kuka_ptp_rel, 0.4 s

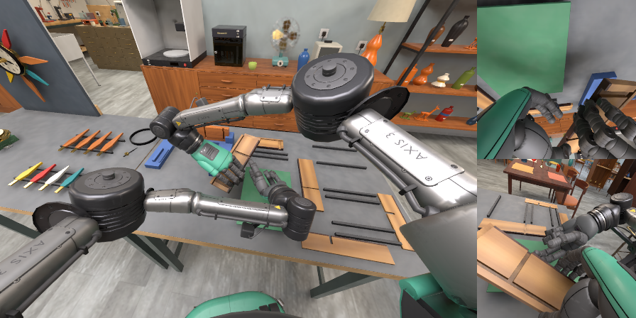R joints 103 -2 -115 70 -76 115 26, 456 -54 125, 22 -28 -93, -68 -73 6, 64, tips 15 8 124, 21 87 126, 4 87 125, -13 88 122, -27 85 109. L joints 73 -6 -102 97 7 -102 -56, 444 -125 134, 96 24 14, -21 27 94, 39, tips 15 -20 124, 24 -74 125, 6 -74 125, -10 -40 66, -22 -39 60. Torso joints 288. Base. Head -10 40. Camera 118 -16 506, 70 -14 -70, -18 -98 1

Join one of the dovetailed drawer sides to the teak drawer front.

R: PTP_REL {A1 0.11, A2 0.34, A3 0.04, A4 0.58, A5 0.05, A6 -0.09, A7 0.25}
R: GRIP(49.6)
L: PTP_REL {A1 0.08, A2 0.01, A3 -0.01, A4 -0.18, A5 0.05, A6 0.18, A7 -0.05}
L: GRIP(37.2)
L: SET_thumb({thumb_x -0.3, thumb_y -2.1, thumb_z 0.1})
L: SET_index({index_x 0.3, index_y 1.9, index_z 0.1})
L: SET_middle({middle_x 0.0, middle_y 2.2, middle_z -0.1})
